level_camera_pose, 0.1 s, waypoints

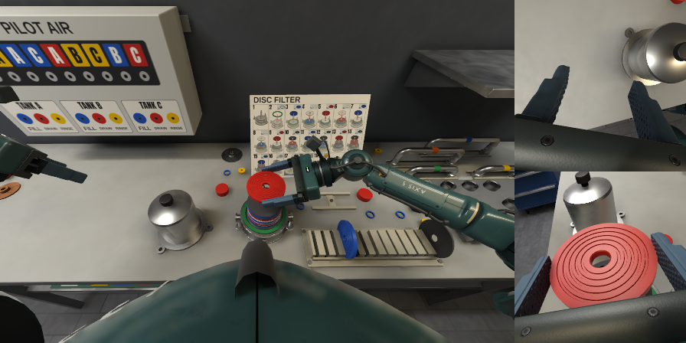R 25 375 303, -94 35 1, 1 -1 100, 97. L -398 289 270, 17 91 38, 91 0 -42, 61. Base. Head 0 47. Camera 560, 0 73 68, 100 0 0
R506594326406535501501499600097 L401572318517591538591500458061 B500500500 E500500

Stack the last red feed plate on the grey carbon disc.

R506599326406535500500499600088 L400572318518591538590500457061 E497496
